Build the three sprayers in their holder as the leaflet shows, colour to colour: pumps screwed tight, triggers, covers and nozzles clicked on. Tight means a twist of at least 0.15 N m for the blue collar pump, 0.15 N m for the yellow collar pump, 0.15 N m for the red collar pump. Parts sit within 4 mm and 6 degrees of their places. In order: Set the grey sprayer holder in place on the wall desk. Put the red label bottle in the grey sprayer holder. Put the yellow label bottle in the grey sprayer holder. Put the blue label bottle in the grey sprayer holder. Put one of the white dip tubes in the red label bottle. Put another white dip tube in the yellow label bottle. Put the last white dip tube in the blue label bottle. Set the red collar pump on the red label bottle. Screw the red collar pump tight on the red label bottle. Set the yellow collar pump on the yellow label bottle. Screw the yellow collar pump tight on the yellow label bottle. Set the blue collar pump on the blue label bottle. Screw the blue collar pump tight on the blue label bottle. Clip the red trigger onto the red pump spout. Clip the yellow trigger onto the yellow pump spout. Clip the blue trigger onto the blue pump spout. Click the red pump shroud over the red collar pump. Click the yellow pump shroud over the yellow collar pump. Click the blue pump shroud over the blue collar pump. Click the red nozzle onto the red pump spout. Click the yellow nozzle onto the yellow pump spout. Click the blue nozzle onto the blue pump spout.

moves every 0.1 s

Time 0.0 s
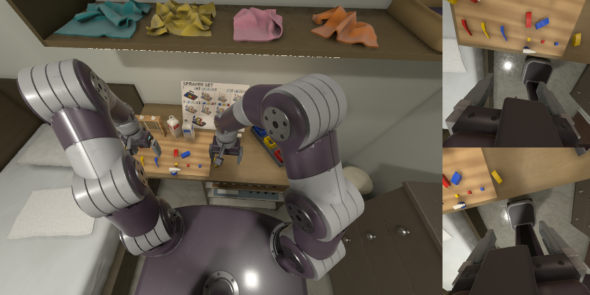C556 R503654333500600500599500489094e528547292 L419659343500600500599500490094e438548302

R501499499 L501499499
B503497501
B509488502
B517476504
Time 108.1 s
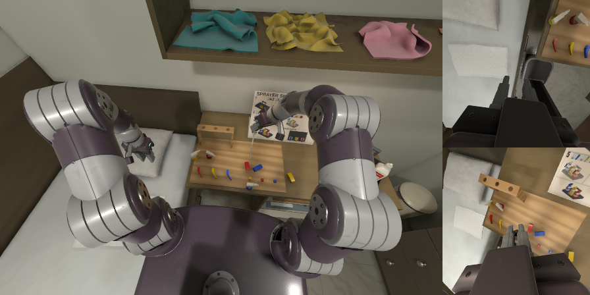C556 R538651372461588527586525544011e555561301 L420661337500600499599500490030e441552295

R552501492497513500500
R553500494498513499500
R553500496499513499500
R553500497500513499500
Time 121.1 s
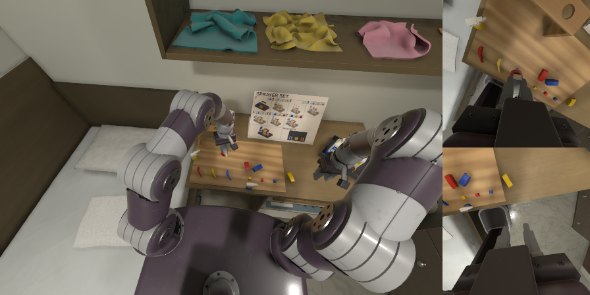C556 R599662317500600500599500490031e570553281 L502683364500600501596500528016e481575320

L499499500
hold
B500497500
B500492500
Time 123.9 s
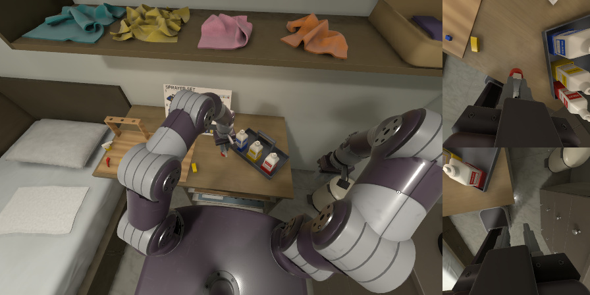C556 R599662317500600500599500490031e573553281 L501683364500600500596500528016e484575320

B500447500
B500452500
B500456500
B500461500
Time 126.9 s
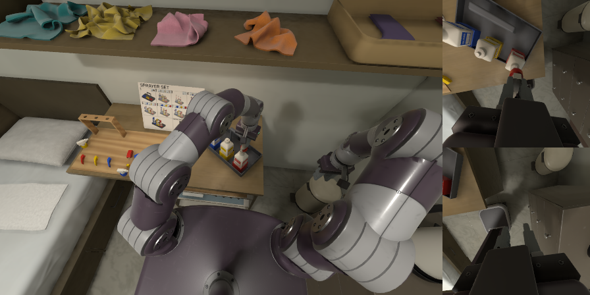C556 R599662317500600500599500490031e570553281 L526668363500600500587500451016e492573315

L497505500497502502500
L495510502495504503500
L497512503497503501500
L498512501
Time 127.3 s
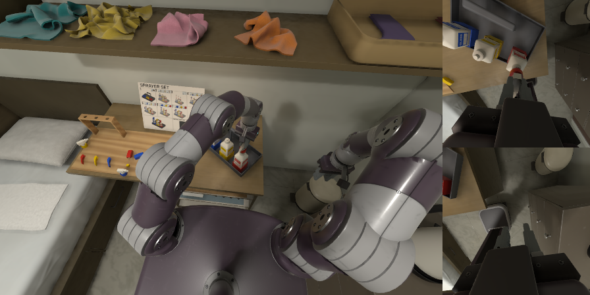C556 R599662317500600500599500490031e570553281 L525673364497600495585499448016e493577318

Re500501500 L498508499e503503504
L499504498e503501502
Le502502501
hold
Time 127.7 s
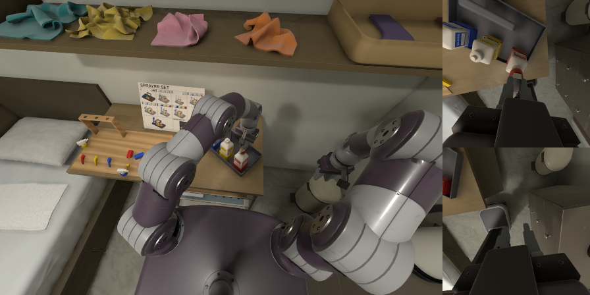C556 R599662317500600500599500490031e570553281 L525675364498600495585500448016e494578319

hold
L498500500
L498501500500501500500
L499501500
L499502499500500500500
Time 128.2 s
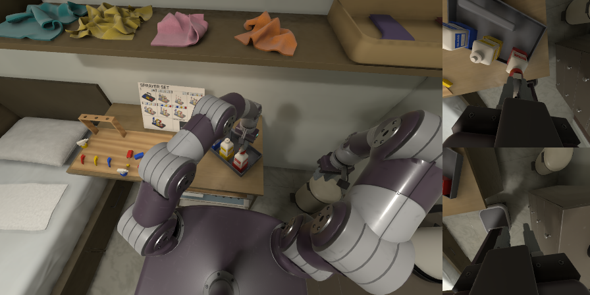C556 R599662317500600500599500490031e570553281 L525676364497600495585500447016e494579320

L499503499
L499503499
L499503499
L499503499
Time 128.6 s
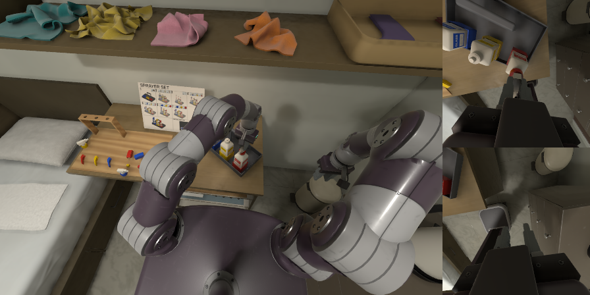C556 R599662317500600500599500490031e570553281 L525678364497600495585500447016e494580320

L499502499
L499501499
hold
hold
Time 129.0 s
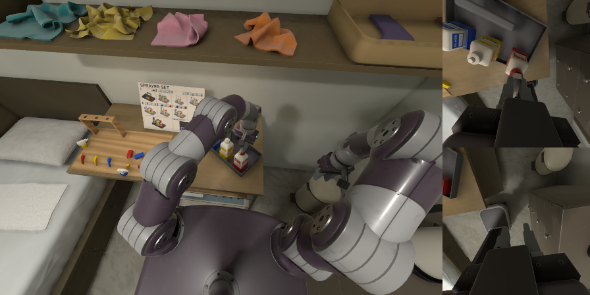C556 R599662317500600500599500490031e570553281 L525678364497600495585500447016e494580320

L499501499500513500500
L499501499500524500500
L499501499500519500500
L499501499500510500529
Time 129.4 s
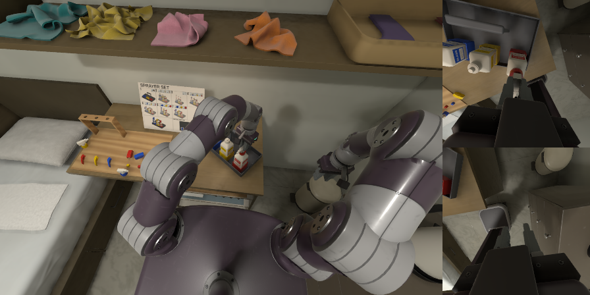C556 R599662317500600500599500490031e570553281 L525678364496600496570500428018e495580320

hold
hold
hold
L499499499500496500540
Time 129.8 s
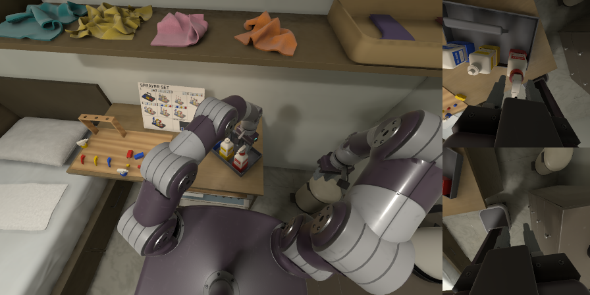C556 R599662317500600500599500490031e570553281 L525679364496600496569500427060e495581320

L498501498503476498540
L497503498505454497519
L498502498504444499500
L499500499502443500500
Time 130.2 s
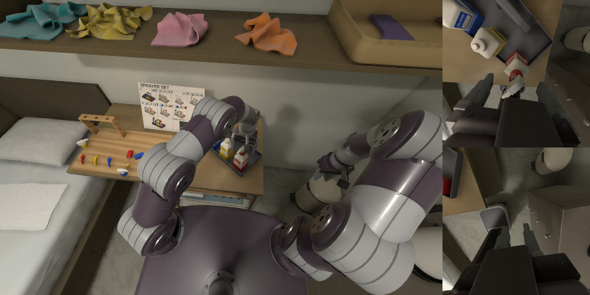C556 R599662317500600500599500490031e570553281 L525680364499600500597501477094e494579319

L499499499501443500500
L499499499500442500500
L499499499500442500500
L499499499500443500500
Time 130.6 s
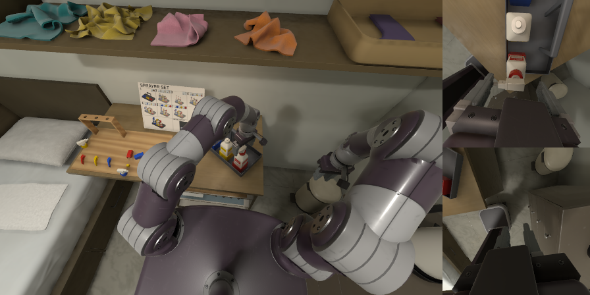C556 R599662317500600500599500490031e570553281 L525680363500600500572501570094e494579319

L498499499501443500500
L499499499501443500460
L499499499500443500460
L499499499500443500460
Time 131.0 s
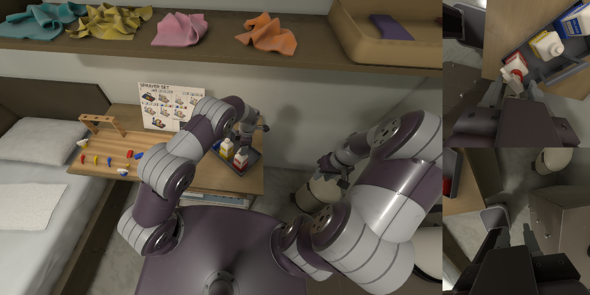C556 R599662317500600500599500490031e570553281 L525680363500600499492501600051e494579319

L499500499501443500485
L499499499501446500500
L499499499500465500500
L499499499500485500460
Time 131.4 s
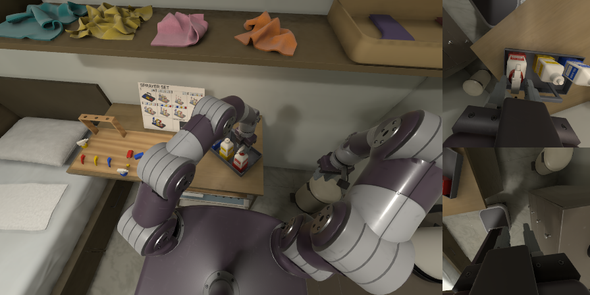C556 R599662317500600500599500490031e570553281 L525680363500600500433500574025e494579319

hold
hold
hold
L499499500500504500500
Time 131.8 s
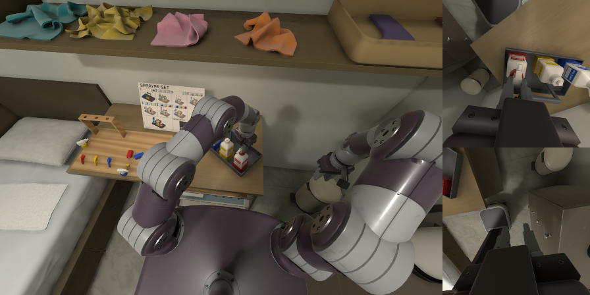C556 R599662317500600500599500490031e570553281 L525680363500600500432500573016e494579319

L499499500500525500500
L499499499500547500500
L499499499500555500500
L498499499500557500500
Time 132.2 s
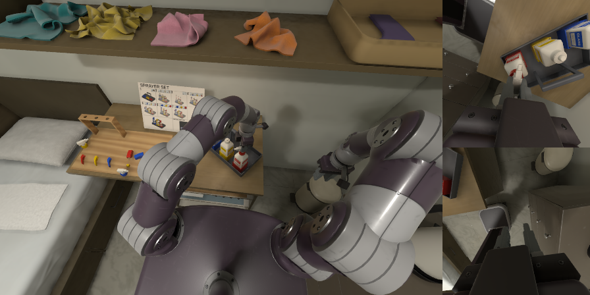C556 R599662317500600500599500490031e570553281 L525680363500600500495500600016e494579319

L498499499500558499500
L498499499500557499500
L499499499500557500500
L499499499500558500500
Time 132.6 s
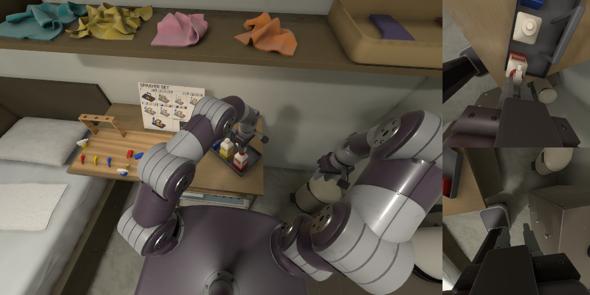C556 R599662317500600500599500490031e570553281 L525680363500600500575500567016e494579319

L499500499500558500500
L499500499499557500500
L499499499499557500500
L498500499500558500500
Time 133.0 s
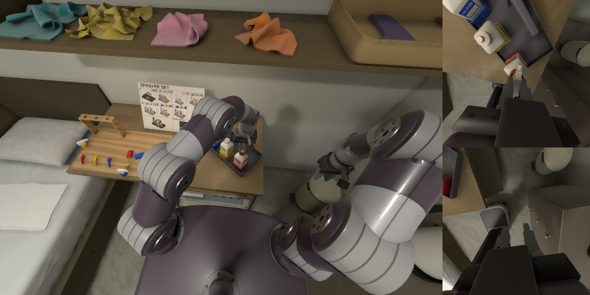C556 R599662317500600500599500490031e570553281 L525680363500600500599500484016e494579319

L498500499500558500500
L499499499499554500500
L499499499500535501500
L498499499500515501529
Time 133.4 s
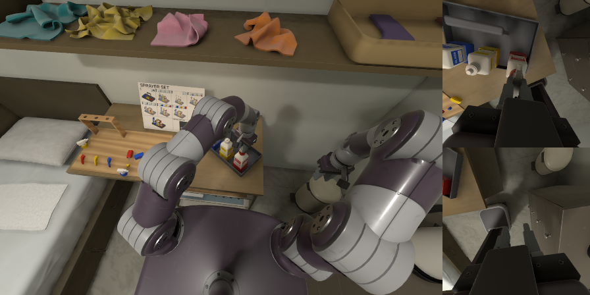C556 R599662317500600500599500490031e570553281 L525680363500600500571500429016e494579319

L498499499
hold
hold
L499499499500496500540
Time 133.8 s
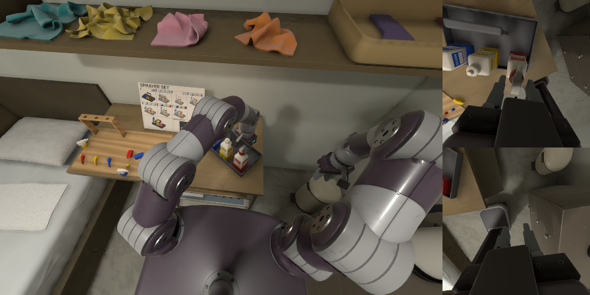C556 R599662317500600500599500490031e570553281 L525680364500600500568500427060e494579319

L499499499500475500540
L499499499500453500519
L499499499500444500500
L499499499501443500500
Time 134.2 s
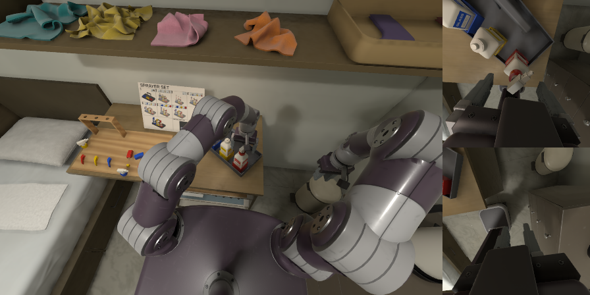C556 R599662317500600500599500490031e570553281 L525680363500600500599500488094e494579319

L499499499501443500500
L499499499500443500500
L499499499500443500500
L499500499500443500500
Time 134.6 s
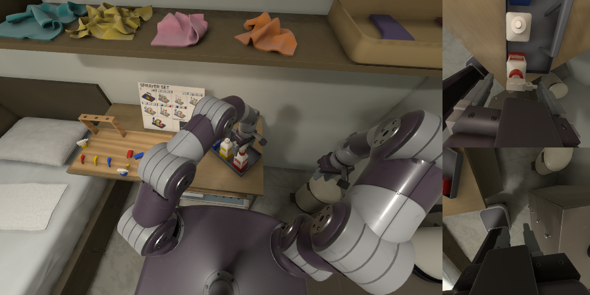C556 R599662317500600500599500490031e570553281 L525680363500600500572500569094e494579319

L499499499501442500500
L499499499501442500460
L499499499500443500460
L499499499500443500460
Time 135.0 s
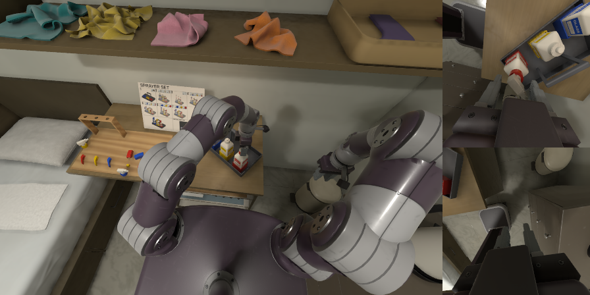C556 R599662317500600500599500490031e570553281 L525680363500600500492500600053e494579319

L499499499500443501480
L499499499500447501500
L499499499501465500500
L499499499501485500460
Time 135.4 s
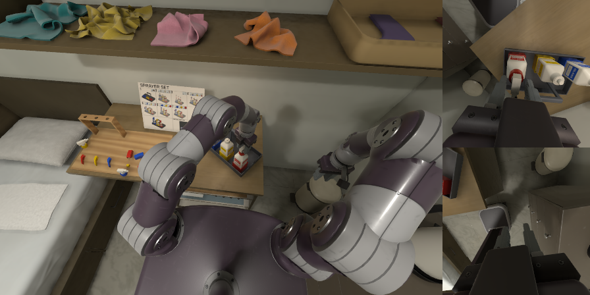C556 R599662317500600500599500490031e570553281 L525680363500600500433500575026e494579319

L499499499500496500500
hold
hold
hold
hold
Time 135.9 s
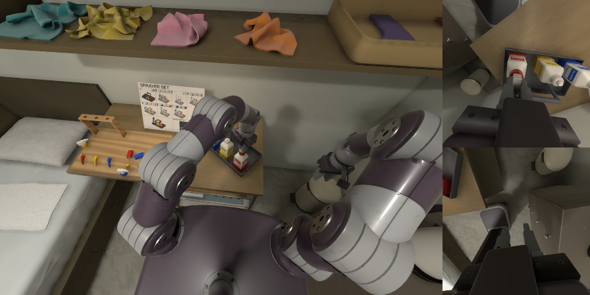C556 R599662317500600500599500490031e570553281 L525680363500600500432500574016e494579319

L498499499500524500500
L498500499500549500500
L499500499500557500500
L499500499500557500500
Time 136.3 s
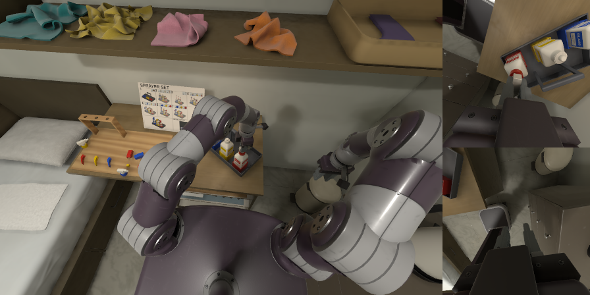C556 R599662317500600500599500490031e570553281 L525681363500600500496500600016e494579319

L499500499500557499500
L498500500499558499500
L499500500499558500500
L499500499500557500500
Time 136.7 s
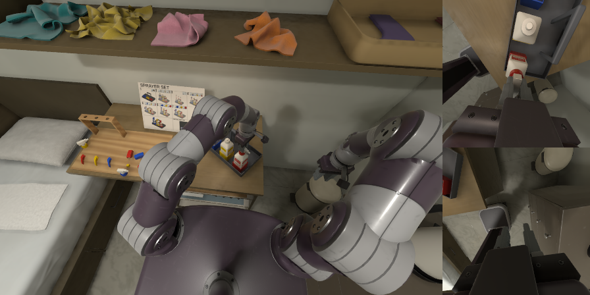C556 R599662317500600500599500490031e570553281 L525681364500600500575500567016e494579320

L499500499500557500500
L498500499500558500500
L498500499499558500500
L499500499499557500500
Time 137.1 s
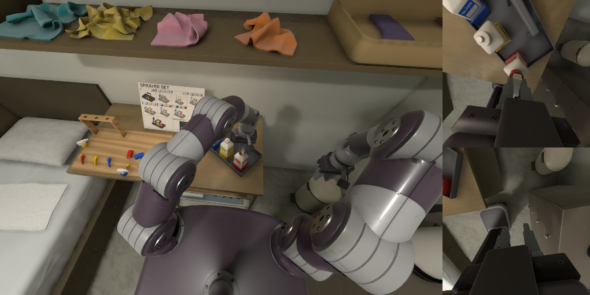C556 R599662317500600500599500490031e570553281 L525681364500600500599500484016e494579320

L499500499500557500500
L498500499500554500500
L498500499500535500500
L499500499500515501529
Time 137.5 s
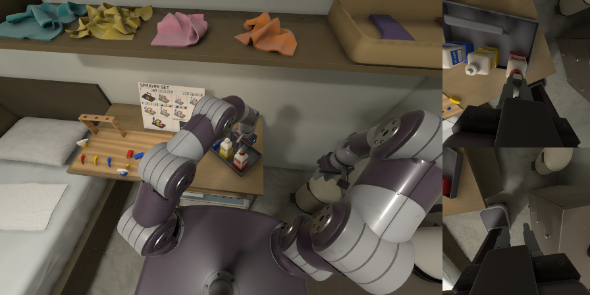C556 R599662317500600500599500490031e570553281 L525681364500600500570500428016e494579320

L499500499500505501500
hold
hold
L499498499500496500540
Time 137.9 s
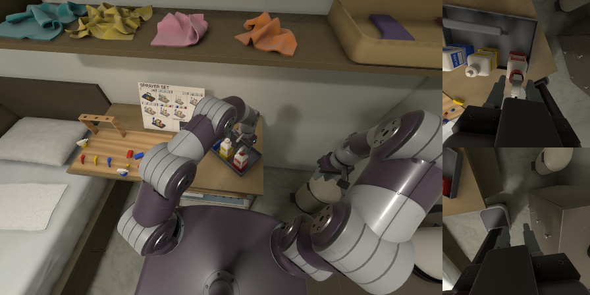C556 R599662317500600500599500490031e570553281 L525681363500600500568500427060e494579319

L499498499500475500540
L499499499500453500519
L499499499500444500500
L499499500501443500500
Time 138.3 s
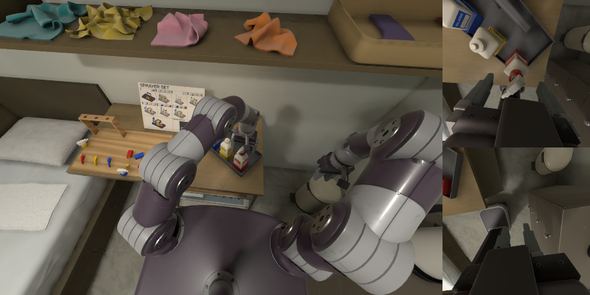C556 R599662317500600500599500490031e570553281 L525681363500600499597500477094e494579320

L499499499501443500500
L499499499500443500500
L499499499500442500500
L499499499500442500500
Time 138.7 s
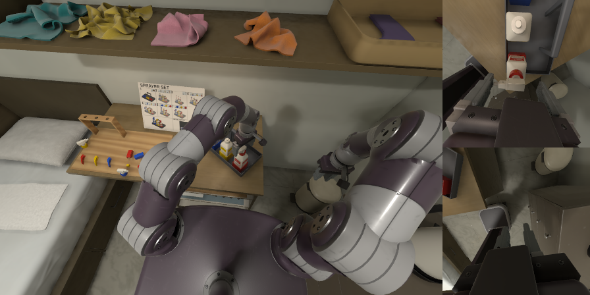C556 R599662317500600500599500490031e570553281 L525681363500600500572500569094e494579320

L499499499501443500500
L499499499501443500460
L499499499500443500460
L499499499500443500460
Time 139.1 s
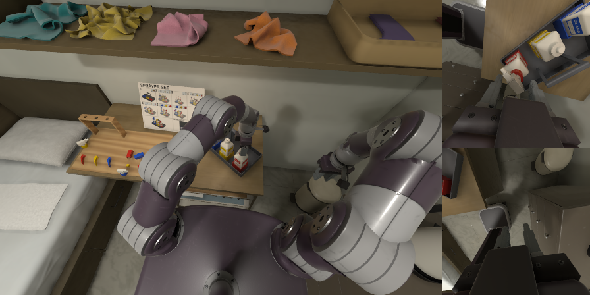C556 R599662317500600500599500490031e570553281 L525681363500600499492501600048e494579320

L499499500501443501483
L499499499501446501500
L499499499500465500500
L499499499500485500460
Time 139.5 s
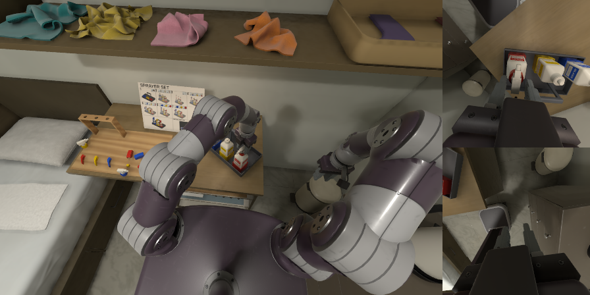C556 R599662317500600500599500490031e570553281 L525681363500600500435500576041e494579320

hold
hold
hold
L499499499500504499500
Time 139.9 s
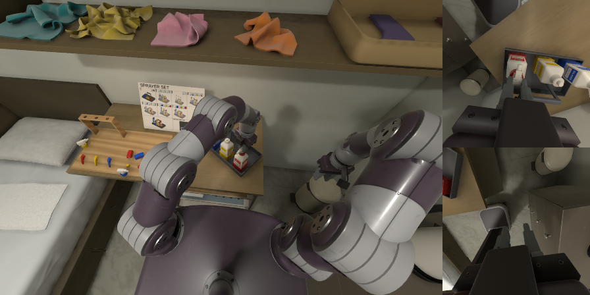C556 R599662317500600500599500490031e570553281 L525681363499600500432500573016e494579320

L499499499500525499500
L499499500500546499500
L499500499500555500500
L499500499500557500500
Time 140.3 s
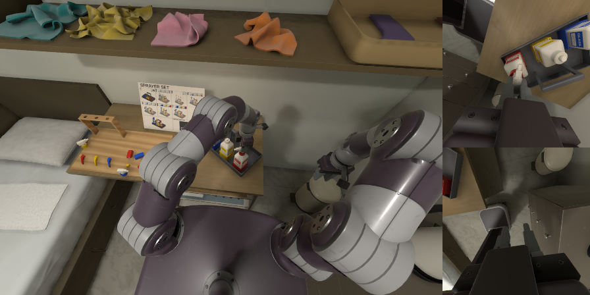C556 R599662317500600500599500490031e570553281 L525681363499600500495500600016e494579320

L498500499500558499500
L498500499499558499500
L499500499499558500500
L499500499499557500500
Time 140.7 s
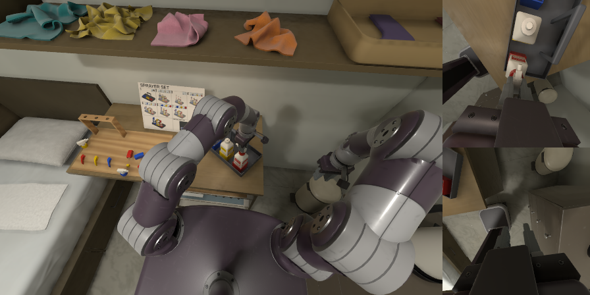C556 R599662317500600500599500490031e570553281 L525681364500600500575500566016e494579319

L499500499499557500500
L498500499499558500500
L498500499499558500500
L498500498499557500500
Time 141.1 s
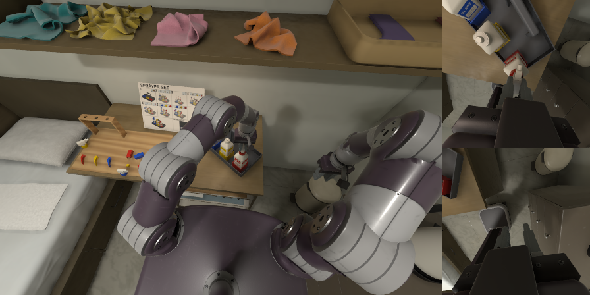C556 R599662317500600500599500490031e570553281 L525681364501600500599500484016e494579320

L499500498500557500500
L499500499500554501500
L498500499499535501500
L498500499499515501529
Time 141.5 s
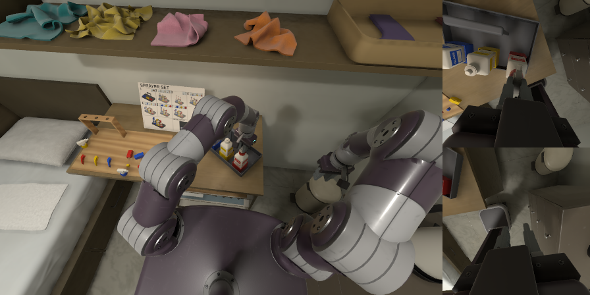C556 R599662317500600500599500490031e570553281 L525681364501600500569500428016e494579320

hold
L498499499500501501500
hold
L499499499500496500540
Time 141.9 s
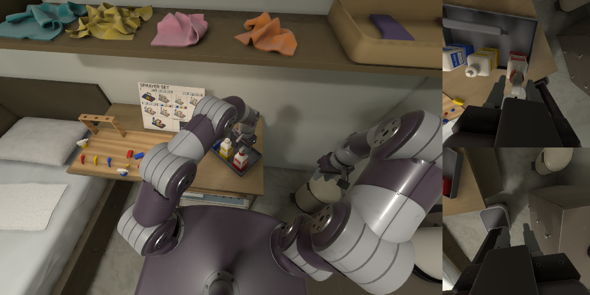C556 R599662317500600500599500490031e570553281 L525681363500600500568500427060e494579320

L500499499500475500540
L499499499500453500519
L499499499501444500500
L499499499501443500500
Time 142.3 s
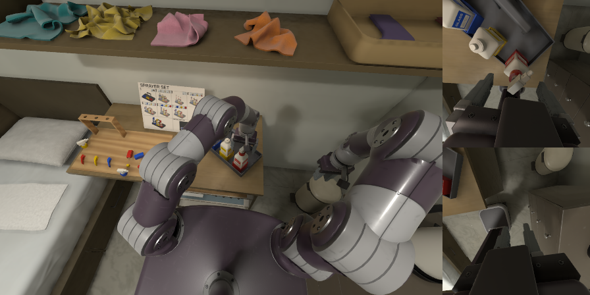C556 R599662317500600500599500490031e570553281 L525681363500600500599500488094e494579320

L499499499500443500500
L499499499500443500500
L499499500500442500500
L499499499500442500500
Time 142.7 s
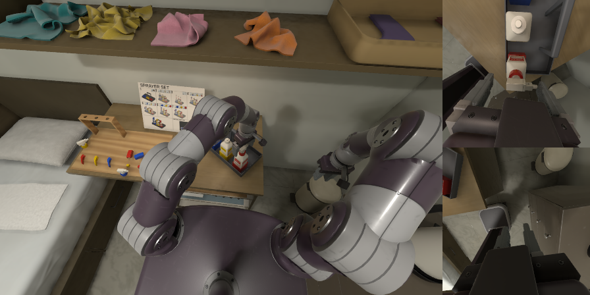C556 R599662317500600500599500490031e570553281 L525681364500600499572500570094e494579320

L499499499501443500500
L499499499501443501460
L499499499500443500460
L499499499500443500467
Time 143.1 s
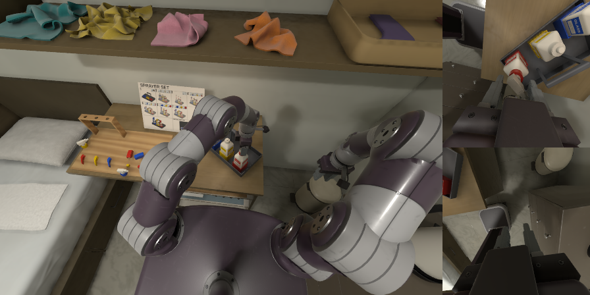C556 R599662317500600500599500490031e570553281 L525681363500600500492500600041e494579320

L498499499501443500500
L499499499501446500500
L499499499500465500500
L499499499500485500460
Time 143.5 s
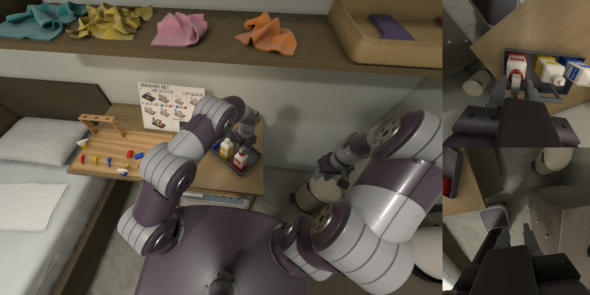C556 R599662317500600500599500490031e570553281 L525681363500600500433500575025e494579320

hold
hold
hold
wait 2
L499499499500523500500
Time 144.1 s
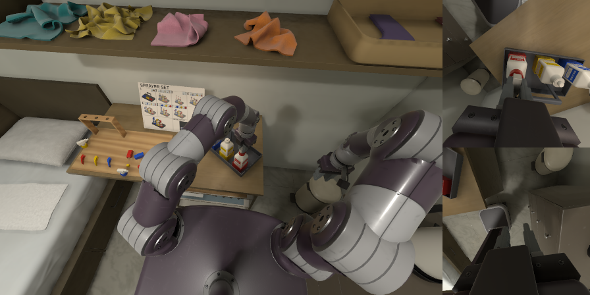C556 R599662317500600500599500490031e570553281 L525681363500600500432500574016e494579320

L499500499500545500500
L499500499500552500500
L498500499500553500500
L498500499500553500500
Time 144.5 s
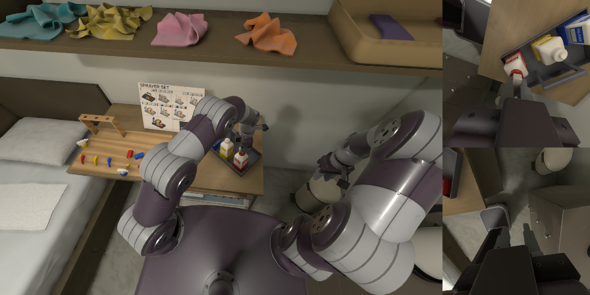C556 R599662317500600500599500490031e570553281 L525681363500600500501500600016e494579320

L498500500499553500500
L499500500499553500500
L499500499500553500500
L498500499500554500500
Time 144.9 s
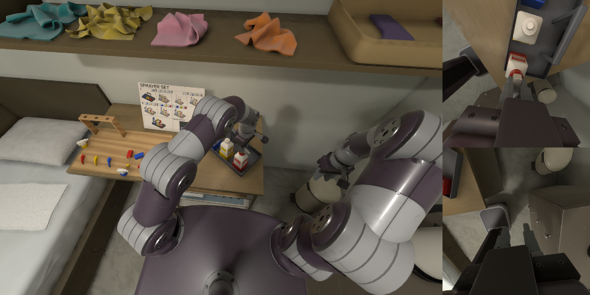C556 R599662317500600500599500490031e570553281 L525681364500600500566500575016e494579320

L498500499500554500500
L499500499500553500500
L499500499500553500500
L499500499500553500500
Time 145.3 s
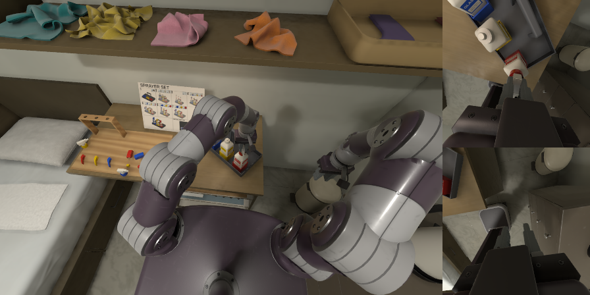C556 R599662317500600500599500490031e570553281 L525682364500600500600500492016e494579320

L498500499500551500500
L499500499500539501500
L499500499500526501500
L498499499500517500500
